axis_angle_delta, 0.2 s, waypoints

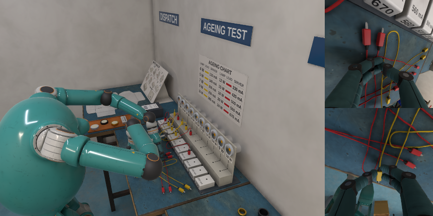R 358 -123 40, -3 -1 -100, 24 -97 0, 6, tips 0 -11 145, 12 11 146, -12 12 146. L 507 -120 13, -2 -51 -86, -4 -86 51, 0, tips 0 5 145, 12 0 145, -12 0 145. Base. Camera 36 -984 824, 44 78 -45, 86 -51 -3

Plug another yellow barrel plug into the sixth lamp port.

right position: 0.1 -0.1 0.6; rotation: 0.99 0.10 0.00 0.4; gripper: 0.0; thumb: 0.0 1.0 -0.4; index: 0.0 -0.8 -0.3; middle: 0.0 -0.8 -0.3
left position: 0.0 -0.1 -0.4; rotation: 0.12 0.81 -0.58 0.1; gripper: 0.0; thumb: 0.0 -1.0 -0.5; index: 0.0 0.6 -0.3; middle: 0.0 0.5 -0.3
base: 0.0 0.0 0.0
